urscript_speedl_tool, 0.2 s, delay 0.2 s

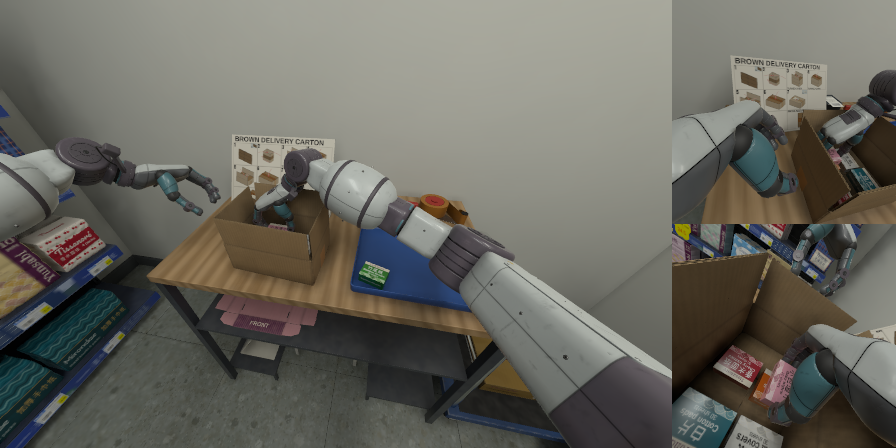R -195 468 571, 3 100 -1, -97 3 23, 71, tips 21 12 153, 30 103 155, 6 104 155. L -384 354 558, 63 77 -13, -20 0 -98, 55, tips 22 -21 153, 29 -96 154, 5 -96 154. Base. Camera 535, 0 61 79, 100 0 0

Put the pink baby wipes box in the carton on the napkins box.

speedl(in_tool([0.000, 0.000, 0.000, 0.00, 0.00, 0.00]), a=5) # right
rq_move(96) # right
set_thumb([0.000, -0.005, 0.000]) # right
set_index([0.000, 0.006, -0.001]) # right
set_middle([0.000, 0.005, 0.000]) # right
speedl(in_tool([0.000, 0.000, 0.000, 0.00, 0.00, 0.00]), a=5) # left
rq_move(138) # left
set_thumb([0.000, 0.000, 0.000]) # left
set_index([0.000, 0.000, 0.000]) # left
set_middle([0.000, 0.000, 0.000]) # left
set_base([0.000, 0.000, 0.00])
